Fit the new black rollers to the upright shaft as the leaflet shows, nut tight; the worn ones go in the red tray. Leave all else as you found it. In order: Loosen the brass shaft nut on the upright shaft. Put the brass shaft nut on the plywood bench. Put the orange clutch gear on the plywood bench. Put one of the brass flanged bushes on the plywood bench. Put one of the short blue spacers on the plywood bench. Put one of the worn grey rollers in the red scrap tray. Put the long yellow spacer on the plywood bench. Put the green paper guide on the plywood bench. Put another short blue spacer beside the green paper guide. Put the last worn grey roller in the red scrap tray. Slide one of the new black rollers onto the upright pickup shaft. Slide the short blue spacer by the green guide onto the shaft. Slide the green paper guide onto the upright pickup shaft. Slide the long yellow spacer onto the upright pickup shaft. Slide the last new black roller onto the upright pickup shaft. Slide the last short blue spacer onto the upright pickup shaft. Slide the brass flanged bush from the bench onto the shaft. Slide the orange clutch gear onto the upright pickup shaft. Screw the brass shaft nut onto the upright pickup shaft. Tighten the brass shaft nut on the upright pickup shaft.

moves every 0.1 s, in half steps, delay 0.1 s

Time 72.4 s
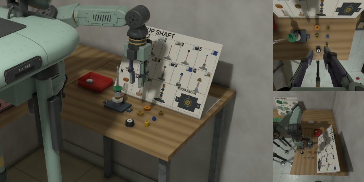C529 R500695629501600500583499444032e415654657

R437456578e439514494
R437486580e435520492
R444520571e432508482
R459550552e447512487
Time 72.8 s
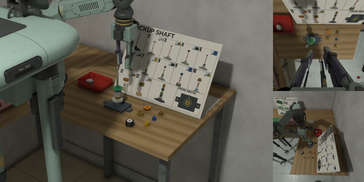C529 R488688645501600499583499444032e401657655

R480570524e468526499
R496586504
R500592500
R500578500
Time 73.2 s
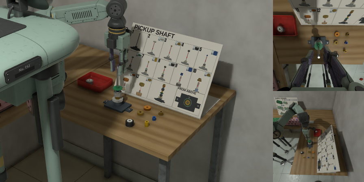C529 R484704650500600500583500444032e396664656

R500562500
R500538500
R500516500
hold
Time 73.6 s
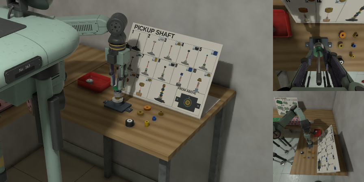C529 R484716650500600500583500444032e395668657

hold
hold
R500498500500500500468
hold
hold
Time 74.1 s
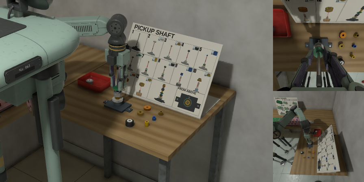C529 R484716650500600500583500444028e395668657

hold
hold
hold
hold
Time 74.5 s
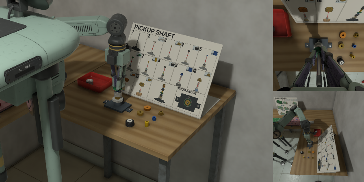C529 R484716650500600500583500444014e395668657

hold
R500488500
R500464500
R500438498
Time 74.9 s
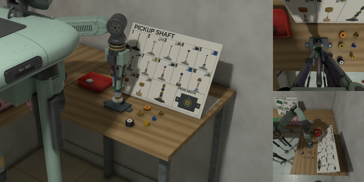C529 R484714650500600500583500444014e395666657

R500416500
R500406500
R500408498e515460491
R486420497e501470488
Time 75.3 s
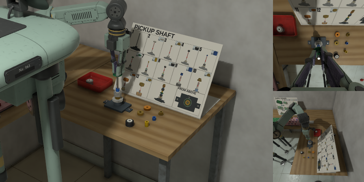C529 R484693650500600500583500444014e397657654

R457438494e472484483
R431466490e441496471
R413498488e413494452
R410530486e407510450
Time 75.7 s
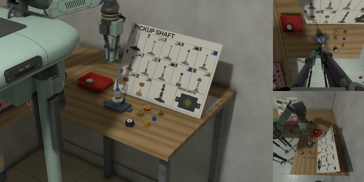C529 R473685648500600500583500444014e385655648

R420554487e413518450
R435572490e423522451
R447582493e438534462
R455588494
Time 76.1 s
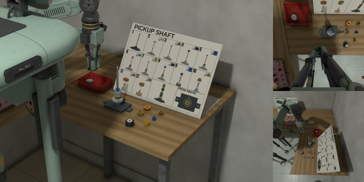C529 R457698646500600500583500444014e368661638

R463590495
R467592495
R474594496
R482594498
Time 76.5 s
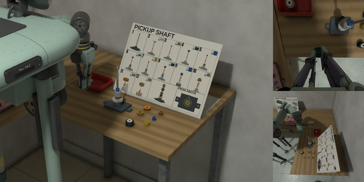C529 R448721645500600499583500444014e360673634

R490586499
R494570499
R498546498
R500526498
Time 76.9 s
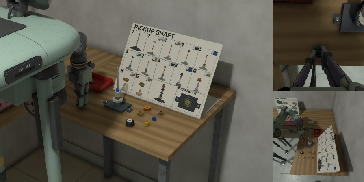C529 R447735645500600499583500444014e358681633

hold
hold
hold
R500502500500500500512
hold
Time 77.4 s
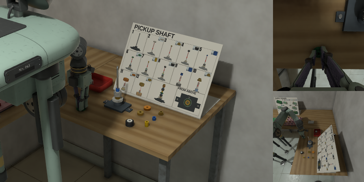C529 R447737644500600500583500444014e358681633

hold
hold
hold
hold
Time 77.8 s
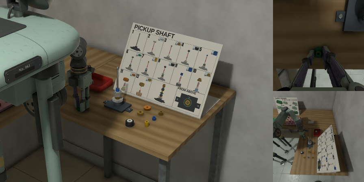C529 R447737644500600500583500444026e358681633

R500486502
R500460502
R504432502500500500505e506472503
R510412501
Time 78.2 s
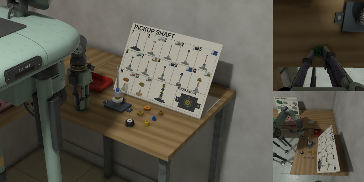C529 R447729645500600500583500444028e358677633

R518402502
R526398504
R537402505
R543404506
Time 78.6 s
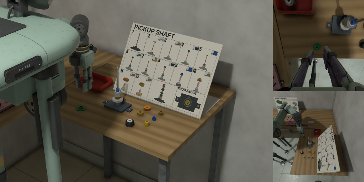C529 R452710645500600500583500444031e365665636

R553408507
R563414508
R575434511
R590458514
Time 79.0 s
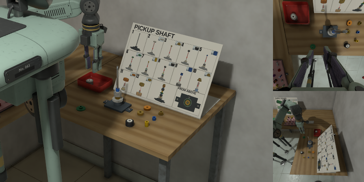C529 R464691647500600500583500444031e379652642

R592488514
R584520512
R559550509502500498500
R526576504
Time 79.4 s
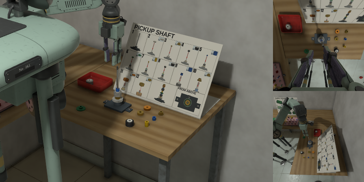C529 R482691649499600500583500444031e395648649

R506594501
R500600500
R500590500e492544517
R498574500
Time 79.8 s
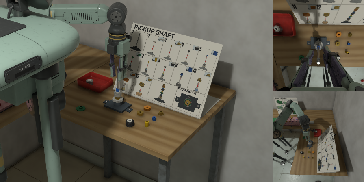C529 R484713650500600500583500444031e394656652

R500546500
R500516500
R500502498
hold
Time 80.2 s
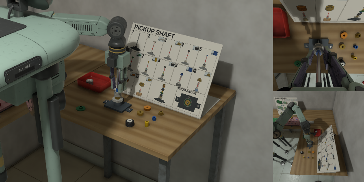C529 R484719650500600500583500444031e393659653

R500500500
R500500500500500500469
hold
hold
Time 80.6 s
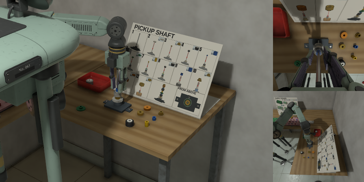C529 R484719650500600500583500444026e393659653

hold
hold
hold
hold
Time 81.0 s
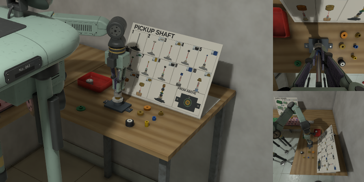C529 R484719650500600500583500444013e393659653

hold
R500486500
R500458500
R500430500
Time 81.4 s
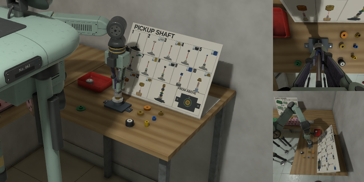C529 R484716650500600500583500444012e393657653

R500406500
R500394500
R500396500
R482410504
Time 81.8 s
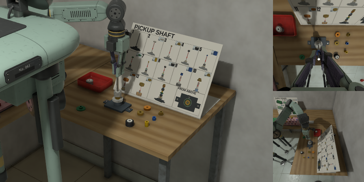C529 R484693650501600500583500444012e395648649

R451438509
R423472515
R407508517
R415546514
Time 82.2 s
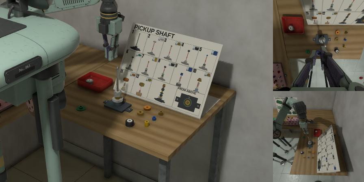C529 R472685652501600500583500444012e383650643

R429578513
R451596509e449566493
R466604505
R474606504
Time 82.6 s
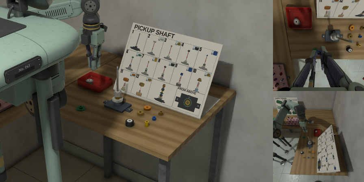C529 R458705654500600500583500444012e370664641

R480606504
R486608501
R490600501
R494584501
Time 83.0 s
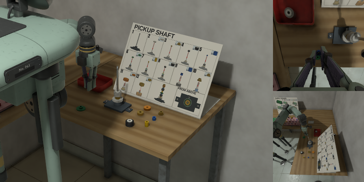C529 R454726655500600500583500444012e365675640

R498554500
R500530500
hold
R500502500
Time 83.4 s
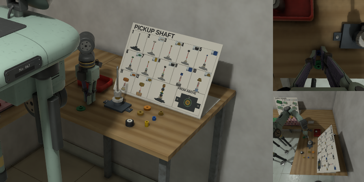C529 R454737655500600500583500444012e365679640

hold
hold
R500502500500500500512
hold
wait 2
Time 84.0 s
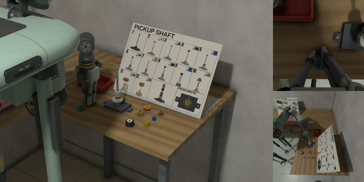C529 R454737655500600500583500444025e365679640

hold
hold
R500486500
R500460500
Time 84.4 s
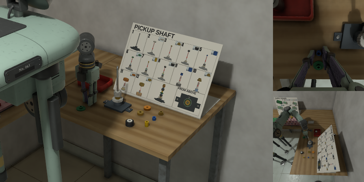C529 R454736655500600500583500444024e365678640

R502434500502500500524
R504412498506500495500
R510400497509500493500e499464490
R514396497513500491500
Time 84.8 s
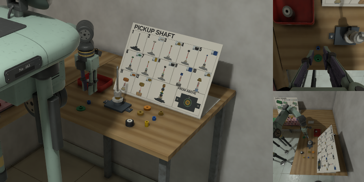C529 R455715654504600506583500444040e365671638

R520400494515500491500
R524400494515500491500
R533404493513502491500
R545408492513500489500
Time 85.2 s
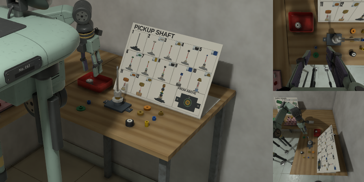C529 R460696653510598516582500443048e367661637

R563426488515500489500
R583452486515500491500
R587486486513500491500e564472536
R581520486511500491500e561508551
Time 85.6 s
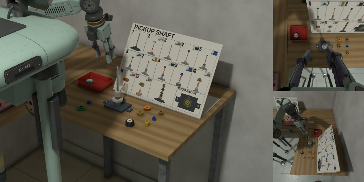C529 R478686650518595527583500444048e378651641

R555550491509502493500e540524540
R526570496
R506582499
R498592500
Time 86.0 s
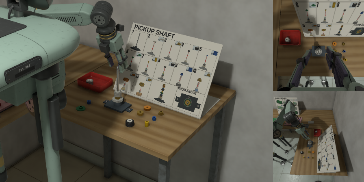C529 R484699649520593530582501443048e383656647

R498594500
R500592500
R500580498
R498560498
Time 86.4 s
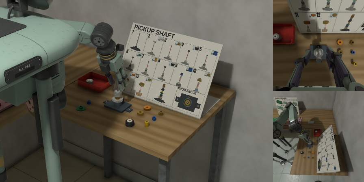C529 R483720649520593530582500443049e382663650

R498538498
R500516500
hold
hold
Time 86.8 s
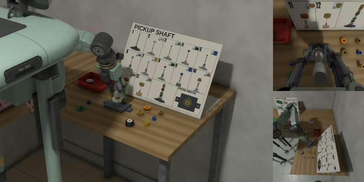C529 R483724649520593530582500443049e382665650

R500498500500500500460
R500500500500500500460
R500500500500500500460
R500500500500500500460
hold
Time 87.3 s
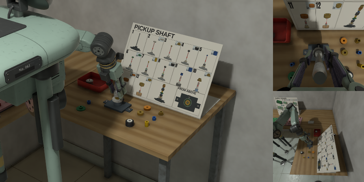C529 R483724649520593530582500443031e382665650

hold
hold
hold
R500496500
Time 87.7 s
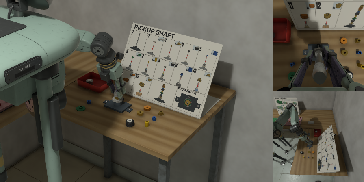C529 R483724649520593530582500443030e382665650

R500478500
R500456500
R500432500
R500414502
